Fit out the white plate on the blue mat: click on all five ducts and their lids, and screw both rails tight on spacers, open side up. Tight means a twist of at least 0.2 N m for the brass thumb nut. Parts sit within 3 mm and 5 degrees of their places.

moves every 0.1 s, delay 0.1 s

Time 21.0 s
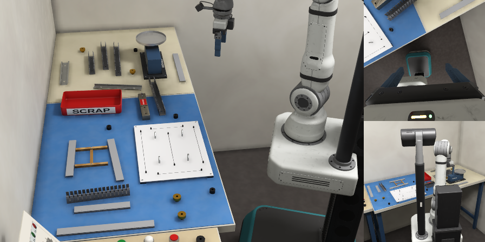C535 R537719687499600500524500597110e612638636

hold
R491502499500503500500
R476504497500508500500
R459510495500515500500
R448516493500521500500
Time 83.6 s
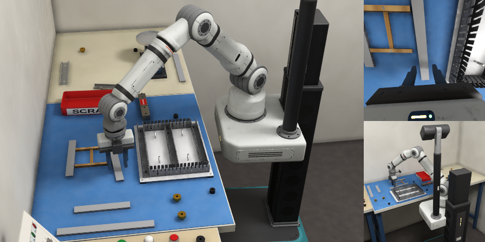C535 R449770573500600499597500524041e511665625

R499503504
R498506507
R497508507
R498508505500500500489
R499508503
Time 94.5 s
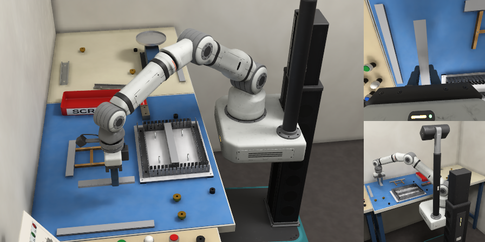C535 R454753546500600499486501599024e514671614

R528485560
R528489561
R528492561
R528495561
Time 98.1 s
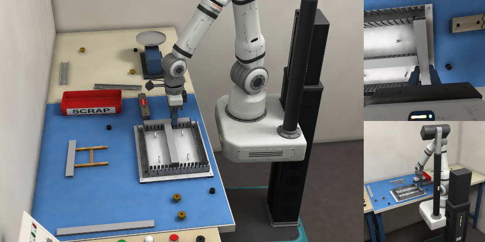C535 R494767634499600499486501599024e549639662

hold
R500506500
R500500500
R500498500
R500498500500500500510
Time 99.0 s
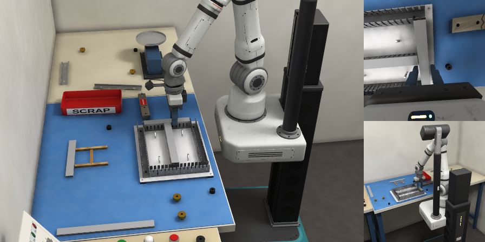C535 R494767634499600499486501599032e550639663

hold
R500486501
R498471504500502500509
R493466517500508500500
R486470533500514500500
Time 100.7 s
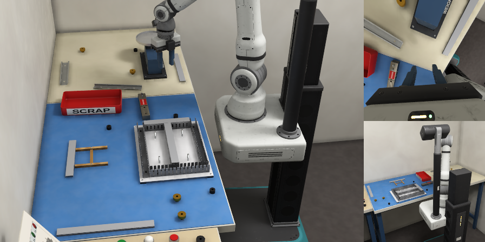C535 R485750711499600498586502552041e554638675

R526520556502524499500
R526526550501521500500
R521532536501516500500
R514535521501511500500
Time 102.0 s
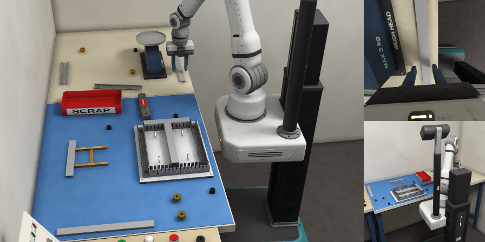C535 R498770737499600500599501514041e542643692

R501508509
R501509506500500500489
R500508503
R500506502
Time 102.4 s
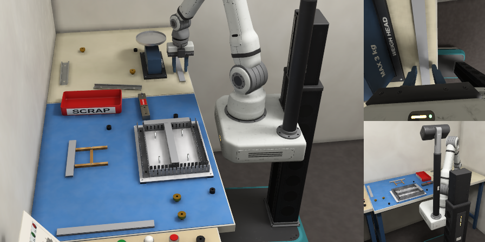C535 R499774740499600500599501513034e540644696

hold
R500501500
R500500500500500500470
hold
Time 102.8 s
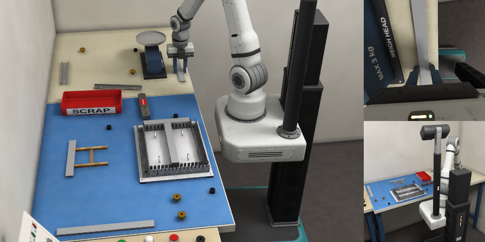C535 R499775741499600500599501513025e539645697

hold
hold
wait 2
R500483500
R500464499
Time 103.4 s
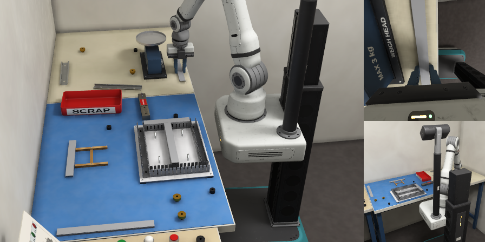C535 R498773741499600500599501513024e541644696

R500448497
R497440495
R493437489
R489439481
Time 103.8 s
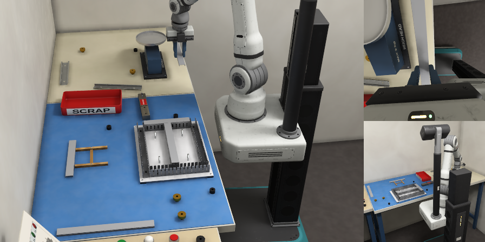C535 R498751739499600501599501513024e549640686

R485445471
R481452463
R479460454
R479468448
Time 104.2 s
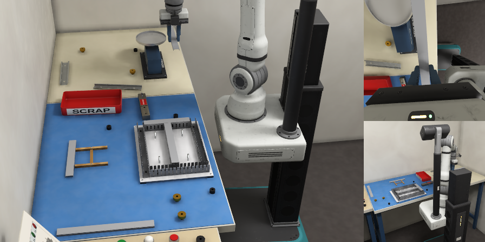C535 R491729726499600501599501514024e560638673

R480477443
R482485439
R485492436
R488497435499500500500
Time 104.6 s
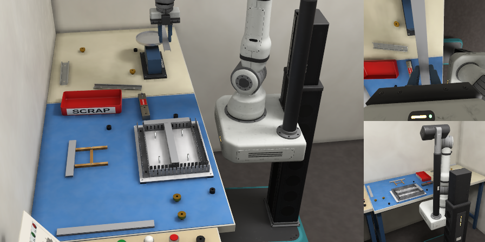C535 R484720701499600501599501514024e567638668

R493502435
R497507434
R502511434
R506514435
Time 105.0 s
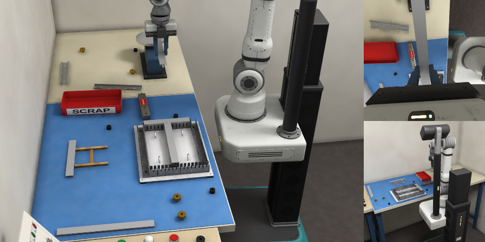C535 R482721673499600500599501514024e571638669

R511517437
R515519438
R519522439
R522524441
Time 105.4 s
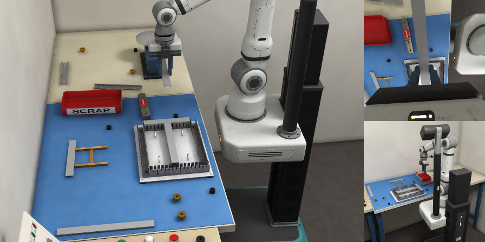C535 R487727647499600500599501514024e572638672

R525525443
R528527445
R531529447
R532530449
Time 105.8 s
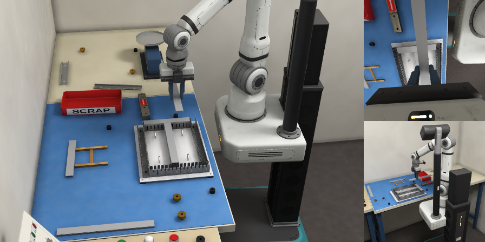C535 R500740620499600500599501513024e565638671

R534532452
R534535455
R530537463
R525536471
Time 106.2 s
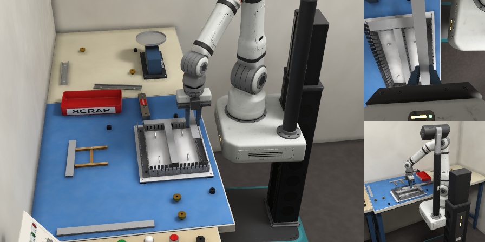C535 R513752603499600500599501513024e560638664

R515528483
R506519494
R501510500
R500505500
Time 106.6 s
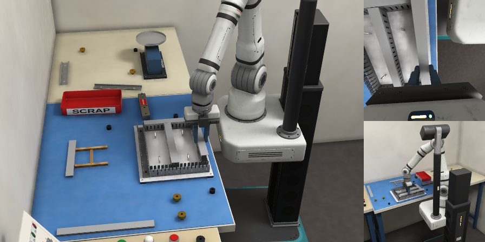C535 R518762598500600499599500513024e554639655

R500503499
hold
hold
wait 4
R500502501
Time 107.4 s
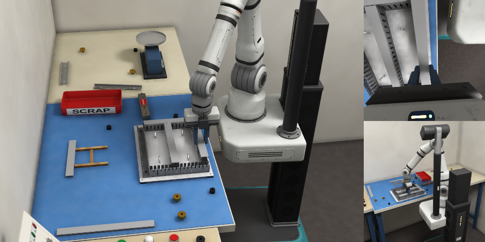C535 R518763597500600499599500513024e554640654

R500504501
R500505500
R500505500
R500505500
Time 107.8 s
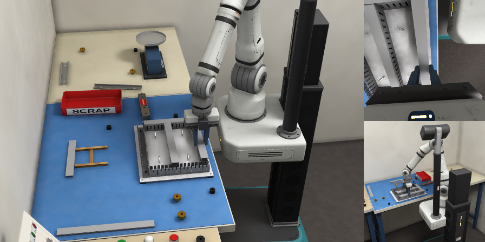C535 R518765597500600499599500513024e553640652

R500506500
R500508500
R500510500
R500512500
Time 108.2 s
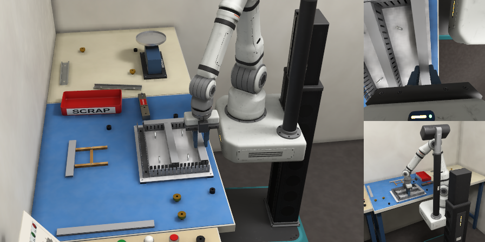C535 R518767597500600499599500513024e552640651

R500514500
R500514500
R500514500
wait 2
R500506500
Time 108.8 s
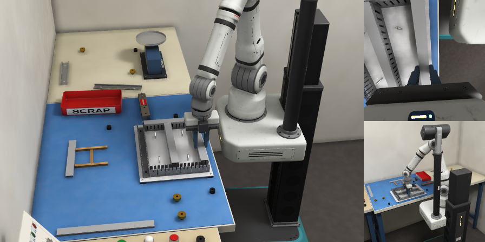C535 R518767597500600499599501513024e552640651

R500500500
R500499500
R500499500501499500510
R500499500501499500508
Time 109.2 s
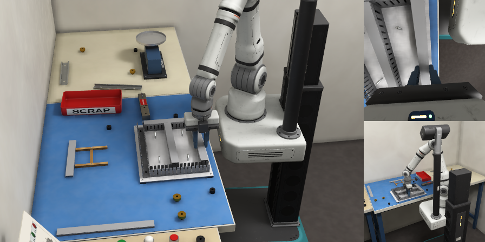C535 R518767597500600499599500513024e552640651

hold
hold
R500499500500500500500
hold
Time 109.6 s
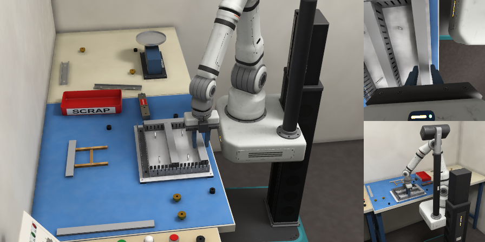C535 R518767597500600499599500514032e552640651

hold
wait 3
R499485500
R496471500500500500509
R481466498
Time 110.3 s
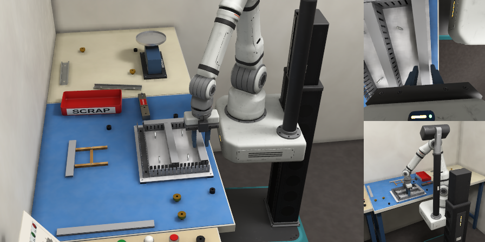C535 R517764597500600499599500514032e553640653

R464469495
R448476493
R440483493
R436490492
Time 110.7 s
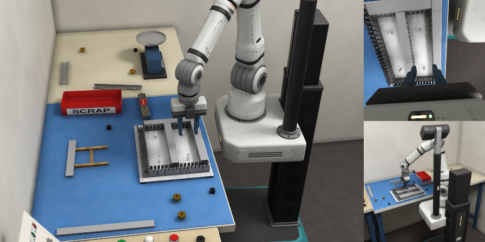C535 R504751596500600499599500514041e552639655

R435494491500501500500
R435497492
R434499492
R434502492
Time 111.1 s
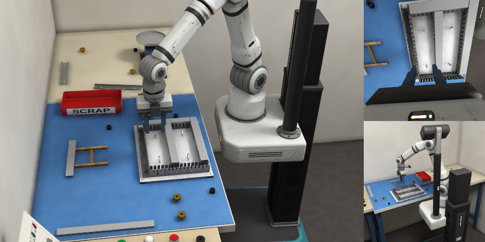C535 R476747592501600499599500513041e537644646

R435504492
R435506491
R435508491500501501500
R435511492
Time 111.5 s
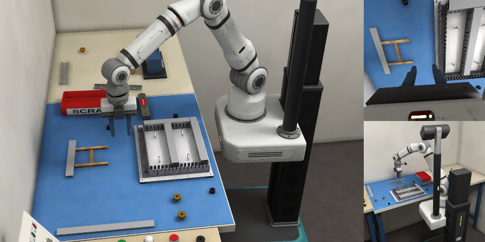C535 R448748588501600499599500513041e518655638

R436514492
R438520491
R443526492
R458532494
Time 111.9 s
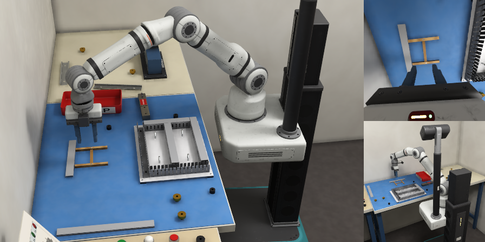C535 R418755584500600499599500512041e493679630

R474534496
R488529497
R497520498
R501510499
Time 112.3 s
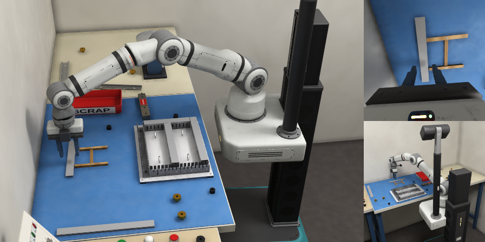C535 R408767583500600499599500512041e487689628

R501503500
R500501500
hold
hold
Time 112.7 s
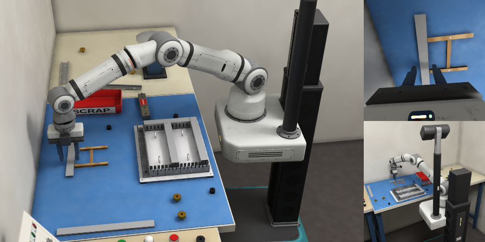C535 R408770583500600499599501512041e487689628

hold
R500502504500501500500
R499505507
R499507508
R499509506500500500489
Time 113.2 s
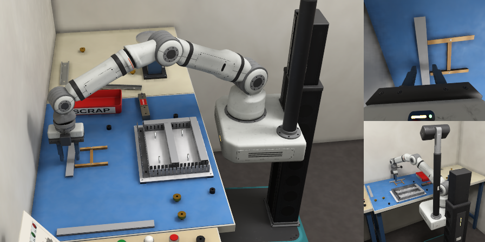C535 R408772585500600499599500511041e487689629

R500508503
R500506502
hold
hold
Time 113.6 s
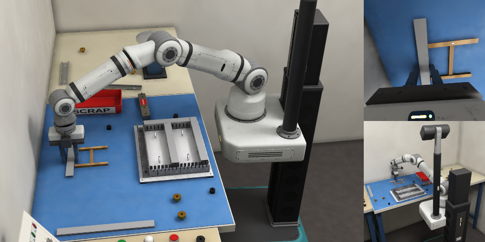C535 R407775586500600499599500511030e486690629

R500500500500500500470
hold
hold
hold
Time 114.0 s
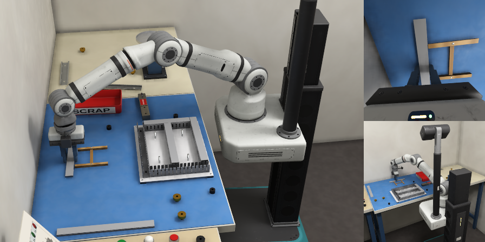C535 R407775586500600499599500511024e486690629

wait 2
R500483500
R502466500
R510456499500495500500
R521459496500489500500
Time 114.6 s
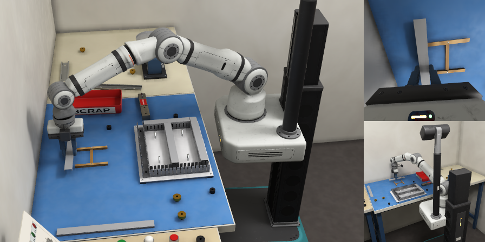C535 R408765586500600499599500512024e487687630

R538465493500482500500
R553472491500477500500
R562479490501473500500
R565485489501470499500
